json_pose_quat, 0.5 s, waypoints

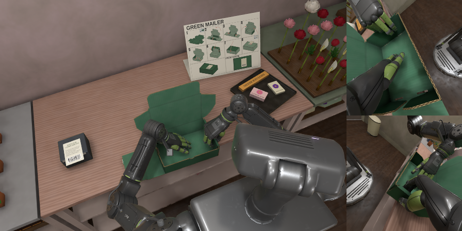R 396 -105 872, -1 -2 -100, -4 100 -2, 4, tips 16 38 123, 24 58 124, 6 57 123, -10 43 56, -22 41 51. L 429 95 843, -5 30 -95, -14 94 30, 31, tips 56 -104 75, 27 -143 97, 4 -156 99, -17 -145 97, -40 -123 85. Base. Camera -68 207 1806, 58 -17 -80, -35 -93 -6
{"right": {"position": [0.396, -0.105, 0.872], "rotation": [0.004, 0.019, -1.000, 0.011], "gripper": 0.004, "thumb": [0.016, 0.038, 0.123], "index": [0.024, 0.058, 0.124], "middle": [0.006, 0.057, 0.123], "ring": [-0.010, 0.043, 0.056], "little": [-0.022, 0.041, 0.051]}, "left": {"position": [0.429, 0.095, 0.843], "rotation": [0.013, 0.072, -0.986, -0.152], "gripper": 0.031, "thumb": [0.056, -0.104, 0.075], "index": [0.027, -0.143, 0.097], "middle": [0.004, -0.156, 0.099], "ring": [-0.017, -0.145, 0.097], "little": [-0.040, -0.123, 0.085]}, "base": [0.000, 0.000, 0.000]}

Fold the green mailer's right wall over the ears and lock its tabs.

{"right": {"position": [0.394, -0.103, 0.855], "rotation": [0.002, 0.020, -1.000, 0.008], "gripper": 0.001, "thumb": [0.017, 0.048, 0.120], "index": [0.022, 0.054, 0.123], "middle": [0.006, 0.058, 0.123], "ring": [-0.010, 0.043, 0.057], "little": [-0.021, 0.042, 0.052]}, "left": {"position": [0.427, 0.096, 0.836], "rotation": [0.021, 0.074, -0.981, -0.179], "gripper": 0.016, "thumb": [0.055, -0.104, 0.075], "index": [0.027, -0.144, 0.096], "middle": [0.000, -0.145, 0.110]}}
